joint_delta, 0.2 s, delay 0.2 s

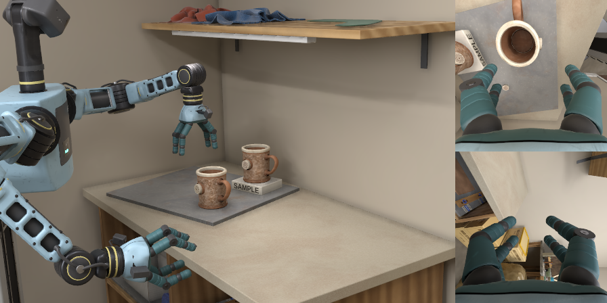R joints 51 114 -104 119 61 45 22, 391 -425 955, 93 33 -14, 20 -15 97, 45, tips 18 -30 131, 19 30 131, -19 30 131, -19 -30 131. L joints 77 59 -63 105 87 -106 74, 463 275 1016, 0 -1 -100, -87 -50 0, 104, tips 19 60 131, 19 -60 131, -19 -60 131, -19 61 131. Torso joints 689. Base. Camera 362 -1641 1463, 10 97 -24, 99 -11 -4

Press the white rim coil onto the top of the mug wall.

done
